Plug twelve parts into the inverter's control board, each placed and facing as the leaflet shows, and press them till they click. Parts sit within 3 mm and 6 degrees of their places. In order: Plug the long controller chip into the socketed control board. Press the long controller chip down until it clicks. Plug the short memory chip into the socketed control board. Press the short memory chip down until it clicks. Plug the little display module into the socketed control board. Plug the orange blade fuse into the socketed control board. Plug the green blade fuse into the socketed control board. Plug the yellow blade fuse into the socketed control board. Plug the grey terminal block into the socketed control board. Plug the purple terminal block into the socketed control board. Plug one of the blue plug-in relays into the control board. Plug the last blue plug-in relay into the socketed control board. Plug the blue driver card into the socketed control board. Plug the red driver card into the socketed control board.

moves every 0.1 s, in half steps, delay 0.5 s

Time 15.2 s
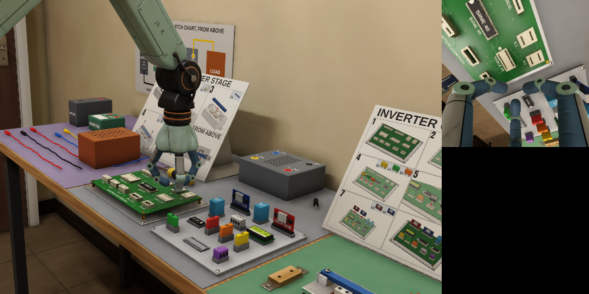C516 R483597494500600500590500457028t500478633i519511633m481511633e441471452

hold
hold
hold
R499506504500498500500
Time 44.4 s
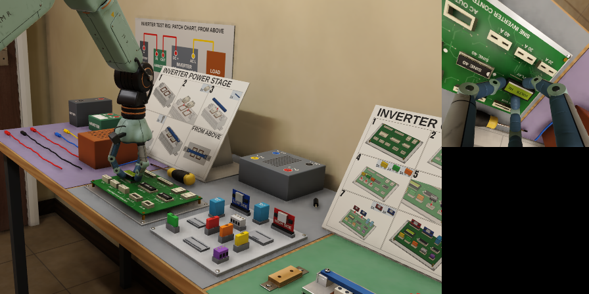C516 R448603536498600500434498575037t500471646i523513646m478512646e426483476

R549452442t500505500i496498500m504498500
R569468420t500503501i498499501m502499501
R579488404t500501501i500500502m500500502
R582498398499500498500t500506498i493496497m508495497
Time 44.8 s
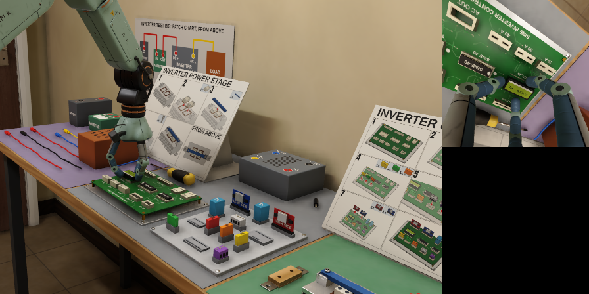C516 R448600536498600500434499575036t500474647i522513646m477513647e425480474

R582500398t500501500i500500501m501500500
R582500400t500507497i491495496m509495496
R584500399t500497502i503502502m497502502
R584500399
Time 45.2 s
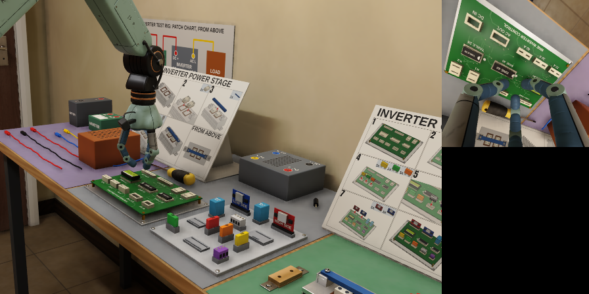C516 R460592522498600500434498575027t500479646i518510646m481511646e431472463

R582500398500502498500t500496502
R579502404
R575502409
R566508421
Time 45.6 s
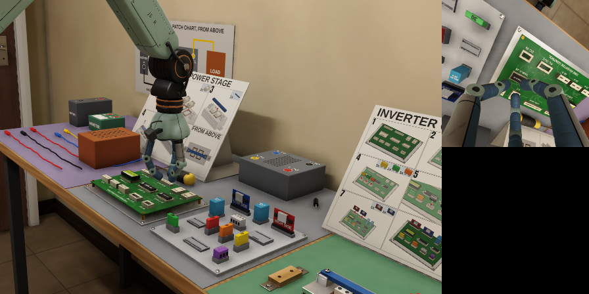C516 R479592499499600500434499575016t500483645i513508645m487508644e438469452

R553516435
R535524457
R520526478499500498500
R506518491
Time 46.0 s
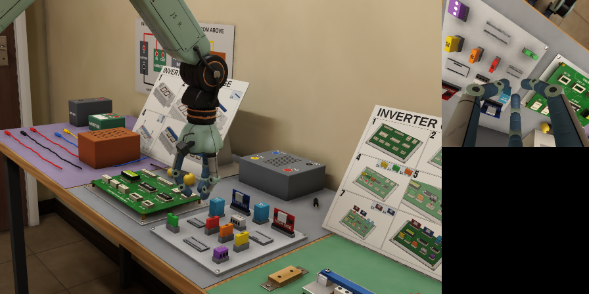C516 R497592477499600501435499576024t500480647i517510647m483510647e446469443

R500506498
hold
hold
R500506500
